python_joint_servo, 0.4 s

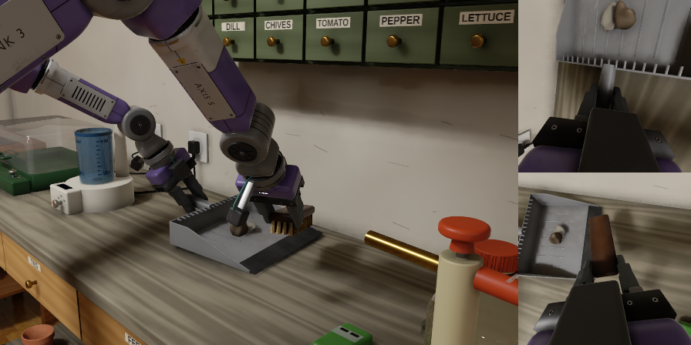R joints -13 49 -17 90 63 9 -84, 652 -101 113, 60 26 -76, 40 -92 1, 44. L joints 21 61 23 69 -47 26 -71, 689 209 57, 51 -18 -84, -86 -8 -51, 29. Torso joints 259. Camera 37 -693 403, 66 71 -24, 73 -69 0
right.servo_j([-0.226, 0.863, -0.296, 1.574, 1.097, 0.160, -1.467])
right.gripper.move(0.044)
left.servo_j([0.364, 1.057, 0.394, 1.203, -0.812, 0.458, -1.236])
left.gripper.move(0.029)
torso.move(0.259)

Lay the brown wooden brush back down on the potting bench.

right.servo_j([0.025, 0.948, -0.263, 1.334, 1.056, 0.439, -1.790])
right.gripper.move(0.034)
left.servo_j([0.293, 1.100, 0.333, 1.151, -0.812, 0.436, -1.118])
left.gripper.move(0.000)
